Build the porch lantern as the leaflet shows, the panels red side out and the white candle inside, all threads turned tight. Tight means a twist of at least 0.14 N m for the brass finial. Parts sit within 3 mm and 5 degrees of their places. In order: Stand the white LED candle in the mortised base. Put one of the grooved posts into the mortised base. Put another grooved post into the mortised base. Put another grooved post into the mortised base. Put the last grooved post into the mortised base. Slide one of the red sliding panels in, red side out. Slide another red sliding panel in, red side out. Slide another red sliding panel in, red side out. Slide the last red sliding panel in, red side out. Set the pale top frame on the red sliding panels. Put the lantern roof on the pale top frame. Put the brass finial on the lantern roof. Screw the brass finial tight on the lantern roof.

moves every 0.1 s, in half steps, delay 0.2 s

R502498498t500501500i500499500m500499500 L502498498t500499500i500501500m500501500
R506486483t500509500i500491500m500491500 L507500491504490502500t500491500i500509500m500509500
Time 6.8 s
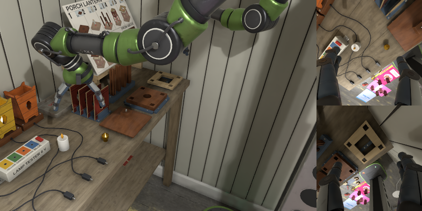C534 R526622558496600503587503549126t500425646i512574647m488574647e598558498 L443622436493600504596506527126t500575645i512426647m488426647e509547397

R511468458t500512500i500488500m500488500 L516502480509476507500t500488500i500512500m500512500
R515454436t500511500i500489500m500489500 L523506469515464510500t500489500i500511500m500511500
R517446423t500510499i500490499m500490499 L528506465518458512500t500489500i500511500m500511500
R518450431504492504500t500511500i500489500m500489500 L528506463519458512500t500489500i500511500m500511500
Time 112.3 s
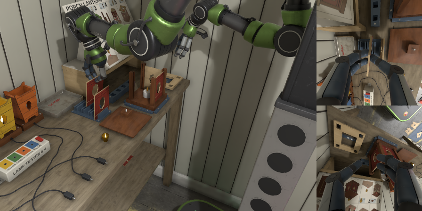C534 R530610532466594498508500400033t500475645i512525647m488524646e615563459 L447620482485594530580530447000t500508644i512492646m488493646e505557413

L521476504509542523500
L520476502507544521500
L520476502505544522500
L520474502500544520500
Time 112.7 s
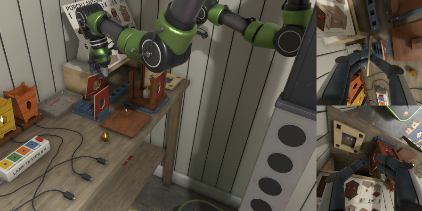C534 R530610533466594498508500400033t500475645i512525647m488524646e615563459 L451616483480589541560544433000t500508645i512492646m488493646e511560408

L521476504498544520500
L519476506496544519500
L519478504494546517500
L519476506492546517500
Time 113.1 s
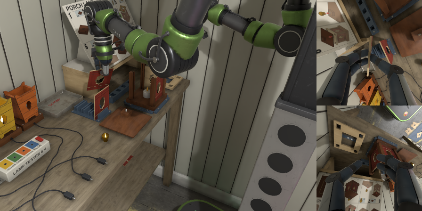C534 R530610532466594498508500400033t500475645i512525647m488524646e615563459 L454612484482586547534551421000t500508645i512492646m488493646e515562406

L519476506490546515500
L519476506490544515500
L521476506487544514500
L521476508487544514500
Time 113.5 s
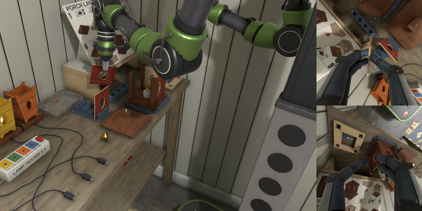C534 R530610533466594498508500400033t500475645i512525647m488524646e615563459 L457608485486587547507548413000t500508645i512492646m488493646e517562407

L521476508485544514500
L521476510485546512500
L521476510483544512500
L521476512481544510500
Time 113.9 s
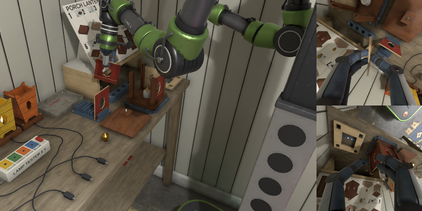C534 R530610533466594498508500400033t500475645i512525647m488524646e615563459 L461604486491590543479541411000t500508645i512492646m488493646e518562408

L523476511481544510500
L524476513481544508500
L526478515481544506500
L526478517478544505500m500515493
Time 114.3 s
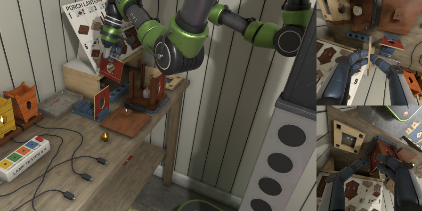C534 R530610533466594498508500400033t500475645i512525647m488524646e615563459 L464600488496594535454530416000t500508645i512492646m488493646e518561411

L528478517478544505500
L528478519478544503500
L529476521478542503500
L529478523476542501500
